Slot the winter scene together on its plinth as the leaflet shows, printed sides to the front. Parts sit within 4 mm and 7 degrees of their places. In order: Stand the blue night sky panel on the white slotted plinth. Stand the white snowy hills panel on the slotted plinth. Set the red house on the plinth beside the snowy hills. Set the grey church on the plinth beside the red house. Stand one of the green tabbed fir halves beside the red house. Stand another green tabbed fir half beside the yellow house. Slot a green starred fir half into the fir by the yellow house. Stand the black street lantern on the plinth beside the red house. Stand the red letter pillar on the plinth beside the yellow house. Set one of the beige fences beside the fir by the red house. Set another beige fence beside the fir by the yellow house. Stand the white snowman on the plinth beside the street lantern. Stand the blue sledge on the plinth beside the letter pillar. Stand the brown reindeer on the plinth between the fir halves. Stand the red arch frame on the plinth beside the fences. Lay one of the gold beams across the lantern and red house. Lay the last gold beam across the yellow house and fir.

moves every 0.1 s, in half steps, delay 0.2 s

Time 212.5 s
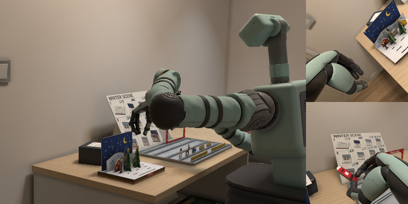C507 R520578704416553507491473596004t515526591i515548591m505538554e617599706 L496566606500600500585500448013t513474605i518448606m504448605e513535519

R486476446503506525500e470508464
R491482459502504518500t501504498i501496498e479504475
R495488475501502512500
hold
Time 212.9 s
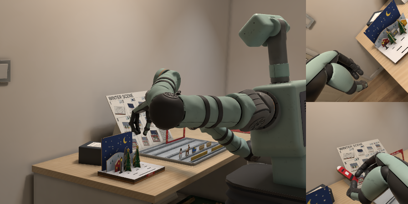C507 R516573691408536513501469595004t515526591i515548591m505538554e611601698 L496566605500600500585500448013t513474605i518448606m504448605e513534519

hold
hold
R504496500
L504496502
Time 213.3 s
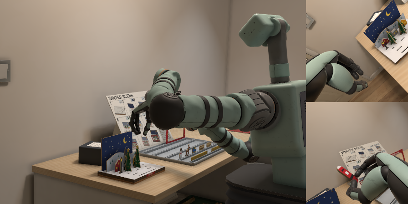C507 R516572689406533513503469595003t515527590i516548591m505538554e610601697 L496566606500600500585500447013t513474605i518448606m504448605e513535519

L504494517498496498500
R502498500 L508492535498490496500
L511486562496484496500
L515482582494480495500
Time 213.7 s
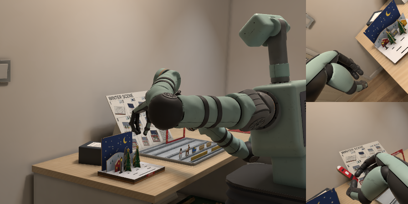C507 R516571689406533513503469595003t515527590i516548592m505538554e610601697 L496566607501600500586499449013t513474605i518448606m504448605e512535522

L517480595495476493500
L519480597495476493500
L519480595495476493500
L519478595495474493500e494460624
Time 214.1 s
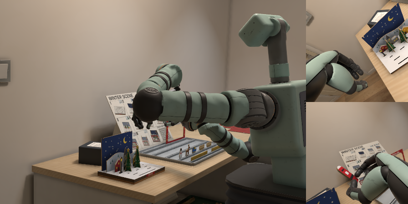C507 R515572689407533513503469595003t515527590i516548592m505538554e610601697 L499563626507600496593492464013t513474605i518448606m504448605e500530551

L517480595495474493500e505466619
L517480595497476494500
L517480595497476494500
L517480595497474492500
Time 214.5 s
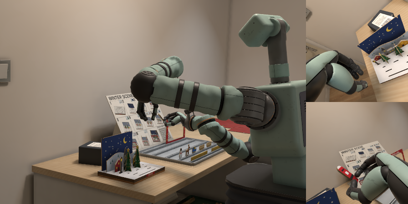C507 R516572689406533513503469595003t515527590i516548592m505538554e610602697 L502559647513599492598485484013t513474605i518448606m504448605e501521578

L517482595497476492500
L518482593497476494500
L515484580499478494500
L512486568499482494500
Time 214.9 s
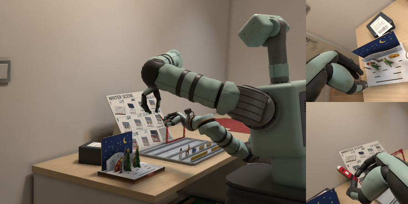C507 R516572689406533513503469595003t515527590i516548592m505538554e610602697 L506555668521597491598479503013t513474605i518448606m504448605e511513602

L508490549500486496500
L508494533502492498500
L512506517502496498500
L517516508
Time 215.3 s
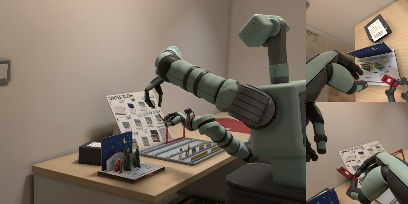C507 R516572690406533513503469595003t515527590i516548592m505538554e610602697 L508553682525596491596476516013t513474605i518448606m504448605e521512616

L512514501
hold
hold
hold
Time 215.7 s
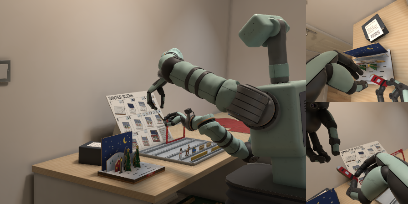C507 R516572690406533513503469595003t515527590i516548592m505538554e610602697 L511556685526596492595476517013t513474605i518448606m504448605e522514617

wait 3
L500498496
hold
hold
L502496496t502496500i500496500m500495500
Lt503488497m500496499
Lt503487497i500496500m500496500
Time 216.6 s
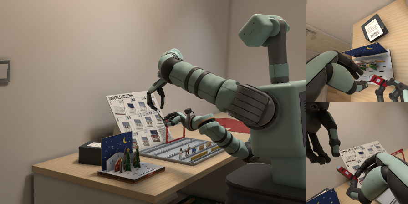C507 R516572690406533513503469595003t515527590i516548592m505538554e610602697 L511556684526596493595475517013t513473605i518448606m504447605e522514617

Lt502487496i500496500m500495500
Lt502490497i500496500m500494501
Li500496499m500494500
Li500496499m500494500
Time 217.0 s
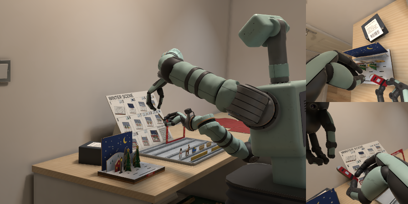C507 R516572690406533513503469595003t515527590i516548592m505538554e610602697 L511556684526596493595475517004t516458601i518442606m504441605e522514616

Li500495500
hold
hold
L502500500498498500500i500499500
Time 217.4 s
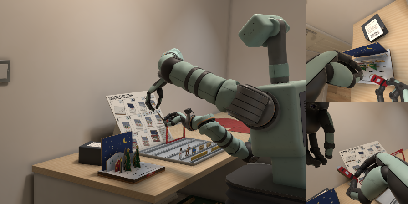C507 R516572690406533513503469595003t515527590i516548592m505538554e610602697 L511556684526596493595475517006t517455600i518437605m503435605e522514616

L506502503496496500500
L508504501498496500500
L510506501
L512510501
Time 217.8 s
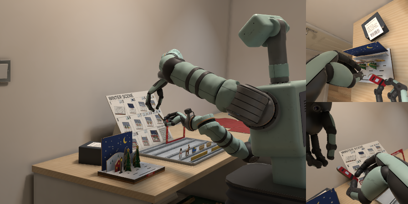C507 R516572690406533513503469595003t515527590i516548592m505538554e610602697 L511557685527596491595475520007t517455600i518436605m503435605e523514618

L514514502
L516516502
L516516502
L514514502
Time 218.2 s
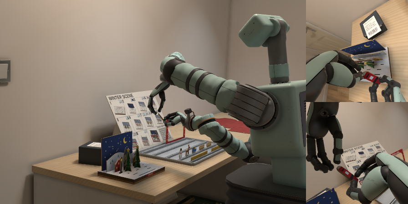C507 R516572689406533513503469595003t515527590i516548592m505538554e610602697 L514560686526596491595476520007t517455600i518436605m503435605e524516619

L512512501
L512510499
L510506499
L508502499
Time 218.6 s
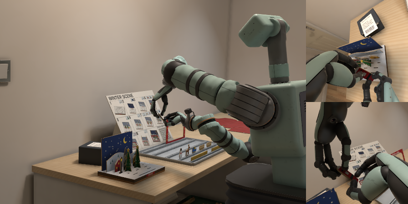C507 R516572690406533513503469595003t515527590i516548592m505538554e610602697 L517564687527596491595476520007t517455600i518436605m503435605e524517620

hold
L504498498
L502496498
Rt500503500i501495497
